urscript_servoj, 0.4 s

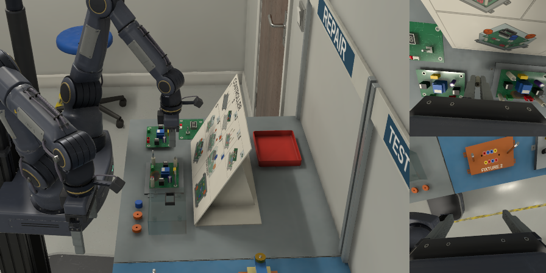R joints 30 -8 -13 96 -17 78 -41, 251 -497 1066, 0 0 -100, 0 -100 0, 110. L joints -45 28 -31 118 -8 44 29, 372 114 904, 0 0 -100, 11 -99 0, 10. Torso joints 481. Base. Camera 596 -1493 2002, -6 83 -55, 100 7 0
servoj([0.5220, -0.1361, -0.2242, 1.6777, -0.2900, 1.3595, -0.7206]) # right
rq_move(0) # right
servoj([-0.7905, 0.4833, -0.5370, 2.0546, -0.1326, 0.7719, 0.5069]) # left
rq_move(232) # left
set_torso([0.481])
set_base([0.000, 0.000, 0.0000])

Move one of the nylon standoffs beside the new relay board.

servoj([-0.7794, 0.4955, -0.5347, 2.0613, -0.1307, 0.7507, 0.4999]) # left
rq_move(255) # left
set_base([0.000, 0.000, -0.0003])
